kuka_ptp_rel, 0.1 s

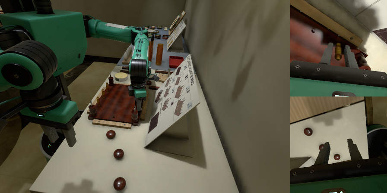R joints 102 68 -90 97 -84 100 -71, 568 -456 188, 0 0 -100, -99 -17 0, 43. L joints 89 3 -94 73 90 -85 108, 621 -91 46, 0 0 -100, 62 -79 0, 28. Torso joints 536. Base. Camera 844 -610 514, -28 76 -58, 93 37 5

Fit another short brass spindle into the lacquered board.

L: PTP_REL {A1 0.73, A2 0.10, A3 0.69, A4 0.28, A5 0.46, A6 -0.91, A7 0.14}
